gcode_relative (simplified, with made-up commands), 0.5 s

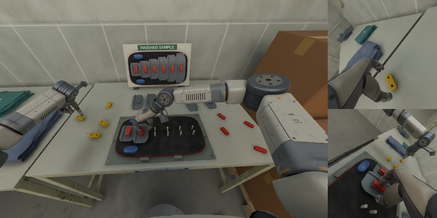R 476 70 70, 1 6 -100, -2 100 6, 29, tips 15 23 125, 23 67 124, 6 68 124, -10 40 66, -21 39 59. L 630 499 60, 1 0 -100, -38 -92 0, 72, tips 15 -3 124, 24 -90 126, 7 -90 125, -10 -40 66, -22 -40 59. Base. Head -4 44. Camera 125 -8 538, 72 -5 -69, -7 -100 0

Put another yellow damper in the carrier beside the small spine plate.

T1 G91 G1 X0.5 Y-1.5 Z24.9 A0.0 B0.0 C0.0 S49.1
T1 M100 (thumb) 0.1 -4.0 0.0
T1 M100 (index) -0.6 8.7 0.2
T1 M100 (middle) -0.6 6.9 0.1
T2 G91 G1 X0.1 Y-0.4 Z-24.5 A0.0 B0.0 C0.0 S72.2
